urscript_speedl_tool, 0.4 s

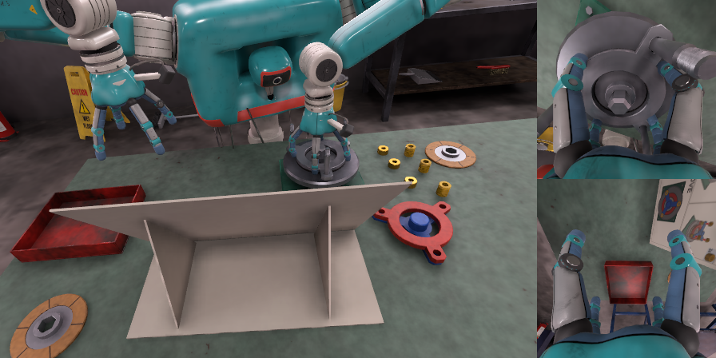R -266 266 465, 0 100 1, -67 1 -74, 126, tips 0 -73 123, 72 0 123, 0 72 123, -72 0 123. L 83 414 570, 0 100 1, -23 1 -97, 111, tips 0 57 124, 69 0 124, 0 -67 124, -55 0 123. Base. Camera 490, -6 64 76, 100 9 0

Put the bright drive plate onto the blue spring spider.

speedl(in_tool([0.000, 0.000, 0.000, 0.00, 0.00, 0.00]), a=5) # right
rq_move(0) # right
set_thumb([0.000, 0.000, 0.000]) # right
set_index([0.000, 0.000, 0.000]) # right
set_middle([0.000, 0.000, 0.000]) # right
set_ring([0.000, 0.000, 0.000]) # right
speedl(in_tool([0.000, 0.000, -0.016, 0.00, 0.00, 0.00]), a=5) # left
rq_move(62) # left
set_thumb([0.000, 0.000, 0.000]) # left
set_index([-0.002, 0.000, -0.002]) # left
set_middle([0.000, 0.000, 0.000]) # left
set_ring([0.000, 0.000, 0.000]) # left
set_base([0.000, 0.000, 0.000])
